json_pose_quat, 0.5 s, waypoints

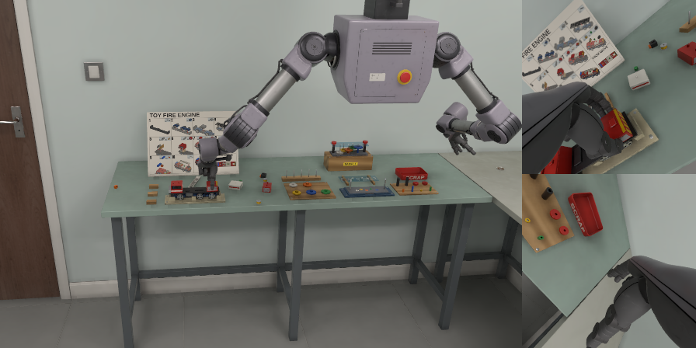R 321 -551 192, -23 -61 -76, 95 2 -30, 96, tips 15 -12 123, 26 105 124, 5 106 125, -16 106 122, -40 102 103. L 346 537 71, -1 0 -100, -100 1 1, 45, tips 15 -15 124, 23 -75 125, 5 -75 125, -12 -43 56, -28 -40 51. Base. Camera -1591 606 934, 91 -13 -39, -13 -99 2
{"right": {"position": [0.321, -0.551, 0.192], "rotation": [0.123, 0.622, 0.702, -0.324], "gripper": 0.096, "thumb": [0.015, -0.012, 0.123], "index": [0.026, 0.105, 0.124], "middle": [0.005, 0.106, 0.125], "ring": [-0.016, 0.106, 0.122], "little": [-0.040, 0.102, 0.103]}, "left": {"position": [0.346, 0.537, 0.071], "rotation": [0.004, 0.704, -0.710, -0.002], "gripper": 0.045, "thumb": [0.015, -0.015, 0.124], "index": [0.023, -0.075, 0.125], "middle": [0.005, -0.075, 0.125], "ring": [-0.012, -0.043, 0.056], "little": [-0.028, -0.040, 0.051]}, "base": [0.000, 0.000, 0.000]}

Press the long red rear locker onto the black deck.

{"left": {"position": [0.344, 0.535, 0.059], "rotation": [0.001, 0.709, -0.705, -0.003], "gripper": 0.028, "thumb": [0.020, -0.066, 0.104], "index": [0.021, -0.050, 0.118], "middle": [0.005, -0.051, 0.116], "ring": [-0.012, -0.043, 0.058], "little": [-0.027, -0.040, 0.051]}}
